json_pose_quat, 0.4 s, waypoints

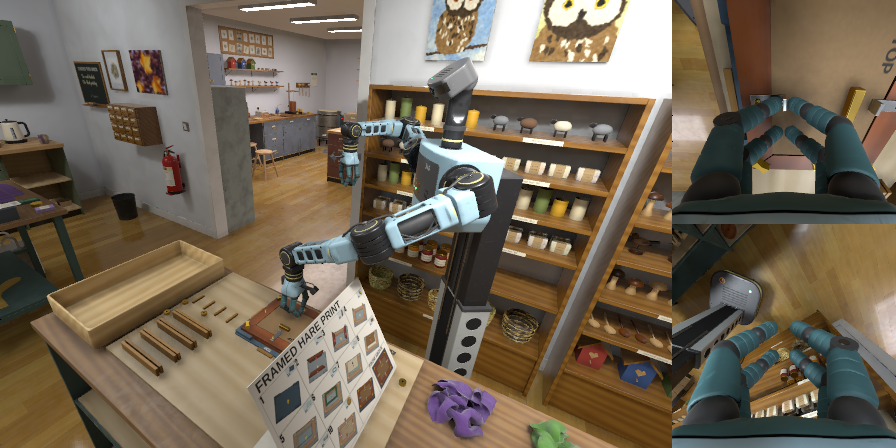R 322 -372 374, 0 0 -100, 38 -92 0, 12, tips 18 -14 131, 19 14 131, -19 14 131, -19 -14 131. L 532 91 57, 0 0 -100, 54 84 0, 5, tips 19 11 131, 19 -10 130, -19 -9 130, -19 9 130. Base. Camera 466 950 787, -7 -90 -42, -100 6 4
{"right": {"position": [0.322, -0.372, 0.374], "rotation": [0.000, -0.981, -0.195, 0.000], "gripper": 0.012, "thumb": [0.018, -0.014, 0.131], "index": [0.019, 0.014, 0.131], "middle": [-0.019, 0.014, 0.131], "ring": [-0.019, -0.014, 0.131]}, "left": {"position": [0.532, 0.091, 0.057], "rotation": [0.002, -0.283, -0.959, -0.002], "gripper": 0.005, "thumb": [0.019, 0.011, 0.131], "index": [0.019, -0.010, 0.130], "middle": [-0.019, -0.009, 0.130], "ring": [-0.019, 0.009, 0.130]}, "base": [0.000, 0.000, 0.000]}

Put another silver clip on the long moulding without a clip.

{"right": {"position": [0.323, -0.373, 0.373]}, "left": {"position": [0.532, 0.091, 0.058], "gripper": 0.018, "thumb": [0.019, 0.016, 0.131], "index": [0.019, -0.018, 0.131], "middle": [-0.019, -0.015, 0.131], "ring": [-0.019, 0.015, 0.131]}}
